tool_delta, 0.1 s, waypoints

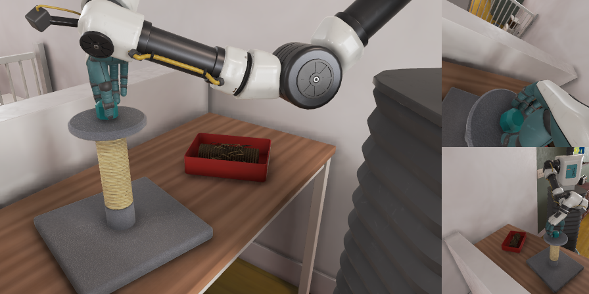R -214 236 656, 0 100 0, -44 1 90, 49, tips 15 15 124, 20 79 126, 4 78 125, -13 78 122, -27 80 110. Base. Camera 536, 1 44 90, 100 -1 0

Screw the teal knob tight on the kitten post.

R500501500500500406499t500500500i500499500m500499500r500500500l500500500 B500500500
